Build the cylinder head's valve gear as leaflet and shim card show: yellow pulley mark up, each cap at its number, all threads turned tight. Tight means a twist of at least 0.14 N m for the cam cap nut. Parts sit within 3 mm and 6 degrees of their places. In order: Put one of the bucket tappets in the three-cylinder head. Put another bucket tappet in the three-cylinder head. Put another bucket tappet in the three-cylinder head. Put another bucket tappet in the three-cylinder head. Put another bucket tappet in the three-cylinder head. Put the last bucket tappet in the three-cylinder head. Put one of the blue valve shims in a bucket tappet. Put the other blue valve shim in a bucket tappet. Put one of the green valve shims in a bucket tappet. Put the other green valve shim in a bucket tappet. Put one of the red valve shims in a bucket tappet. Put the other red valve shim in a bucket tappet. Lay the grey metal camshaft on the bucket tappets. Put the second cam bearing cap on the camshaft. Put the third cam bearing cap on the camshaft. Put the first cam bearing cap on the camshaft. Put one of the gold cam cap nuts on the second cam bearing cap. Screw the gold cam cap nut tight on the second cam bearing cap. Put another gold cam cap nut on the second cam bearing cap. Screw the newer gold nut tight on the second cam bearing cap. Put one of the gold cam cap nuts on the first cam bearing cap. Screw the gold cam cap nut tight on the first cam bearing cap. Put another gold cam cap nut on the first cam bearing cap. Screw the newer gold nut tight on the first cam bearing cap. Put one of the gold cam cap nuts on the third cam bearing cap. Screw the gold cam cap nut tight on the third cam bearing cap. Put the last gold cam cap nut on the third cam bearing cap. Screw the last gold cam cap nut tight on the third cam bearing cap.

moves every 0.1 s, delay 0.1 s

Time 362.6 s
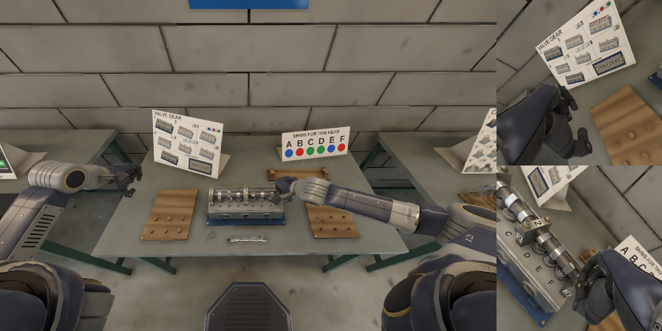C549 R533649338499600500471500596002t513534607i518558609m507545563r490542556l478542551e613585280 L399625333500600500502500400020t517478606i517428608m506457574r490460566l478461560e381594233 E500549

R501502499500515499500
R501502499500508500500t510522485r500501499
hold
hold
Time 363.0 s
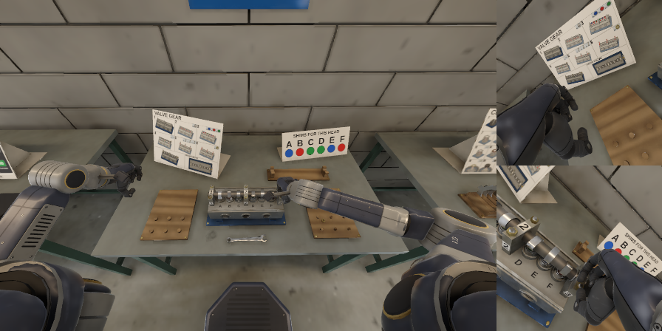C549 R533649338500600501487499599002t512534607i518558609m507545563r490543556l478542551e610591280 L399625333500600500502500400020t517478606i517428608m506457574r490460566l478461560e382594233 E500549

Rt509518490i504483489
Rt503506497i501494497
Rt500499500i500501500
Rt500498500i500502500
Rt500496501i500504500
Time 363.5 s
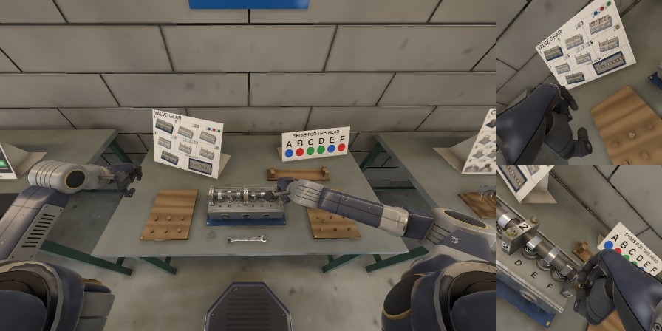C549 R533649338500600501488499599003t511534607i518558609m507545563r490543556l478542551e610592280 L399625333500600500502500400020t517478606i517428608m506457574r490460566l478461560e381594233 E500549

Rt500495500i499505500
Rt503493500i499509500m500499505r500498504l500498503
Rt505495500i499509500m500498507r500499503l501497505
Rt505499500i499507500m500498507r500498507l500499503
